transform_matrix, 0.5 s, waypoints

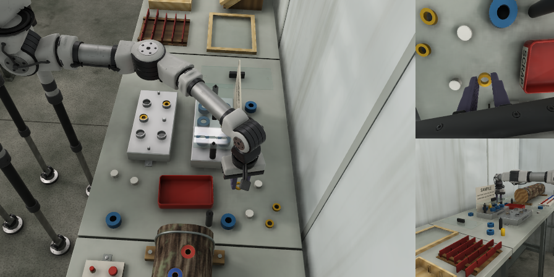R 917 -48 49, 0 0 -100, -87 -50 0, 23. Base. Camera 984 -621 968, -18 60 -78, 94 33 4
matrix: 0.498 -0.867 -0.005 0.917 -0.867 -0.498 0.003 -0.048 -0.005 0.002 -1.000 0.049; gripper: 0.023
base: 0.000 0.000 0.000

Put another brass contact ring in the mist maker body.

matrix: 0.498 -0.867 -0.007 0.879 -0.867 -0.498 0.004 -0.036 -0.006 0.004 -1.000 0.152; gripper: 0.019
